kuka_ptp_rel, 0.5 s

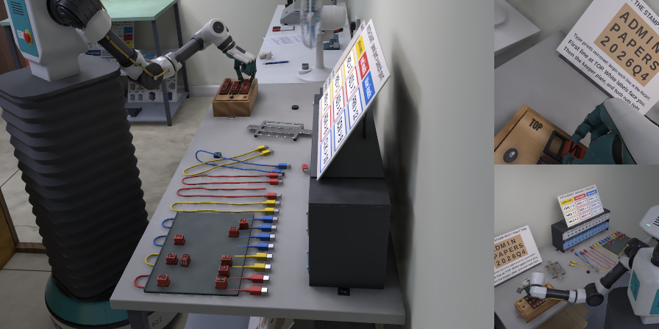R joints 33 -5 75 -34 -84 51, 580 -274 926, 0 -1 -100, 60 -80 1, 7, tips 16 31 124, 16 61 125, 7 45 63, -10 42 56, -22 41 51. Torso joints 403. Base. Camera -697 -1617 1570, 60 64 -48, 71 -70 -7

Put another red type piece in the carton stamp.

GRIP(9.5)
SET_thumb({thumb_x -0.9, thumb_y -10.0, thumb_z 2.2})
SET_index({index_x -0.9, index_y 9.6, index_z 2.6})
